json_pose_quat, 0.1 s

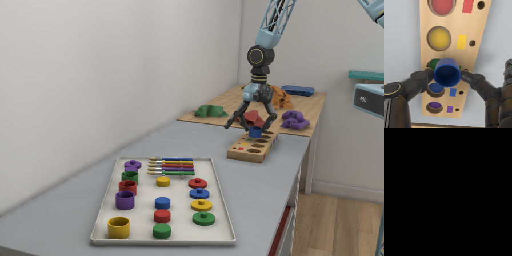R 411 -390 91, 0 0 -100, 89 -45 0, 45, tips 0 -37 176, 30 108 170, 0 32 178, -30 108 170. Base. Camera 962 1182 510, -18 -95 -25, -98 18 4
{"arm": {"position": [0.411, -0.390, 0.091], "rotation": [0.001, 0.852, 0.524, 0.000], "gripper": 0.045, "thumb": [0.000, -0.037, 0.176], "index": [0.030, 0.108, 0.170], "middle": [0.000, 0.032, 0.178], "ring": [-0.030, 0.108, 0.170]}, "base": [0.000, 0.000, 0.000]}

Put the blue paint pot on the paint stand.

{"arm": {"position": [0.369, -0.433, 0.087], "rotation": [0.001, 0.865, 0.501, 0.000], "gripper": 0.030, "thumb": [0.000, -0.028, 0.174], "middle": [0.000, 0.019, 0.175]}}
